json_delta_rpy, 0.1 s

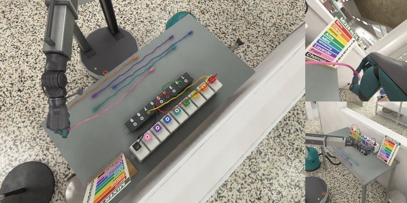R 738 -500 222, 29 -36 -89, 82 -39 42, 0, tips 17 36 104, 19 59 104, 7 32 69, -8 29 64, -17 31 56. Base. Camera 1008 -258 948, -20 18 -96, 61 79 2

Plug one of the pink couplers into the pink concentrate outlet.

{"arm": {"position": {"x": 14.0, "y": 20.6, "z": 9.2}, "rotation": {"roll": 4.8, "pitch": -3.4, "yaw": -2.3}}}
